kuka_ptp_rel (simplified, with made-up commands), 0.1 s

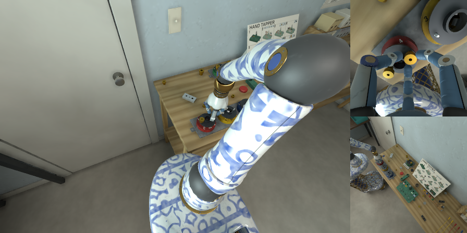R joints 84 16 52 127 -19 44 140, 335 -211 82, 0 -1 -100, -93 -36 0, 28, tips 0 -21 145, 21 12 146, -19 9 145. Torso joints 522. Base. Head -22 55. Camera 7 124 675, 53 -21 -82, -37 -93 0

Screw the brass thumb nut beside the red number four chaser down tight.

PTP_REL {A1 2.58, A2 0.61, A3 2.71, A4 0.40, A5 -1.05, A6 -0.15, A7 -11.33}
GRIP(29.9)
